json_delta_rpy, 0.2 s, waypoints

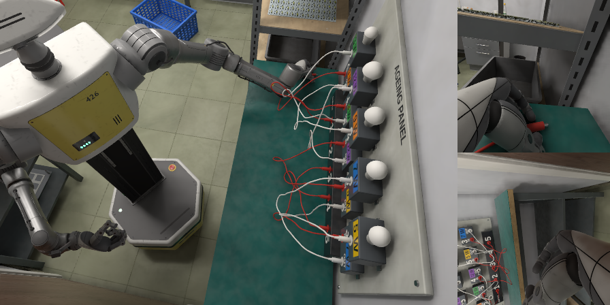R 265 -158 868, 14 94 31, 70 13 -70, 10, tips 17 32 122, 18 70 123, 7 47 80, -11 43 71. L 277 923 804, 43 52 -74, 77 -64 0, 10, tips 17 -32 122, 18 -69 124, 7 -47 80, -11 -43 71. Base. Camera 693 -6 1868, -34 29 -90, 69 72 -2

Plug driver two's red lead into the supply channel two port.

{"right": {"position": {"x": -0.4, "y": 0.3, "z": 0.2}, "rotation": {"roll": -0.3, "pitch": 0.5, "yaw": -0.5}, "thumb": {"thumb_x": 0.2, "thumb_y": 0.2, "thumb_z": 0.0}, "index": {"index_x": 0.0, "index_y": -0.3, "index_z": -0.1}, "middle": {"middle_x": 0.3, "middle_y": 0.3, "middle_z": -0.1}, "ring": {"ring_x": 0.0, "ring_y": 0.6, "ring_z": 0.0}}, "left": {"position": {"x": -0.7, "y": -0.1, "z": -1.7}, "rotation": {"roll": -0.1, "pitch": 0.0, "yaw": 0.1}, "grip": 0.09, "thumb": {"thumb_x": 0.0, "thumb_y": -1.0, "thumb_z": 0.0}, "index": {"index_x": 0.0, "index_y": 2.0, "index_z": 0.0}, "middle": {"middle_x": 0.0, "middle_y": -0.1, "middle_z": 0.2}, "ring": {"ring_x": 0.0, "ring_y": 0.0, "ring_z": 0.1}}, "base": {"forward": -0.2, "left": -0.3, "turn_left": 0.0}}
